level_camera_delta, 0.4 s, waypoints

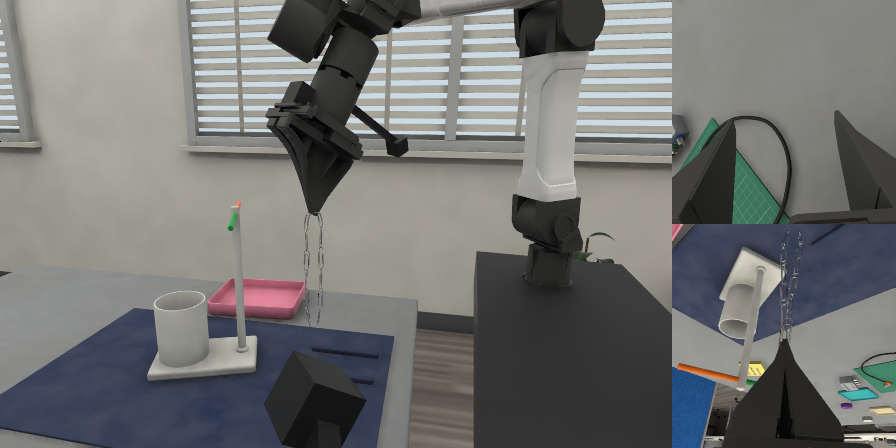R -23 106 510, -41 87 -27, 57 1 -82, 0. L -83 221 96, -67 65 36, 73 47 50, 75. Camera 1106, 0 24 97, 100 -1 0

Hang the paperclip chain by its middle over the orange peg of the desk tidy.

R466472547498529502500
